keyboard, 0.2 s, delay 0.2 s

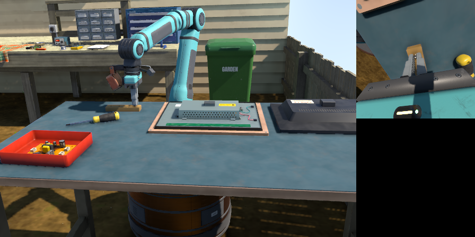R -198 409 1383, 0 100 0, -14 0 -99, 7. Base. Camera 1296, -1 33 94, 100 4 0

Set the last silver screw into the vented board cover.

> d31 r15 s27 x7
